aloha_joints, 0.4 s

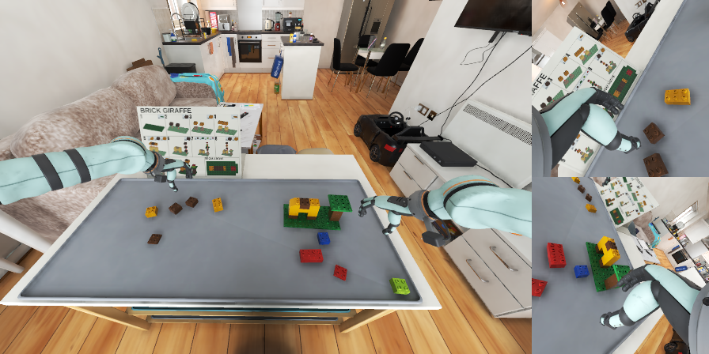R joints 61 100 -61 126 92 -42 27, 458 -292 136, 0 0 -100, 83 56 0, 54, tips 13 6 105, 18 73 105, 3 73 105. L joints 86 74 -83 91 95 -45 32, 622 282 124, 0 0 -100, -93 37 0, 55, tips 12 -5 104, 18 -73 106, 3 -74 105. Torso joints 185. Base. Head 0 31. Camera 188 0 553, 73 0 -68, 0 -100 0
[1.506, 1.290, -1.453, 1.582, 1.654, -0.788, 0.564, 0.69, 0.012, -0.005, 0.104, 0.018, -0.073, 0.106, 0.003, -0.074, 0.105, 1.061, 1.737, -1.062, 2.201, 1.614, -0.727, 0.472, 0.67, 0.013, 0.006, 0.105, 0.018, 0.073, 0.105, 0.003, 0.073, 0.105, 0.185, 0.000, 0.000, 0.000, -0.002, 0.549]

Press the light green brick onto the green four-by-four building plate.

[1.506, 1.290, -1.453, 1.582, 1.654, -0.789, 0.565, 0.69, 0.012, -0.006, 0.104, 0.017, -0.073, 0.105, 0.003, -0.074, 0.105, 0.967, 1.839, -1.072, 2.181, 2.061, -0.628, -0.278, 0.68, 0.013, 0.006, 0.105, 0.018, 0.073, 0.105, 0.003, 0.073, 0.105, 0.185, 0.000, 0.000, 0.000, -0.002, 0.549]
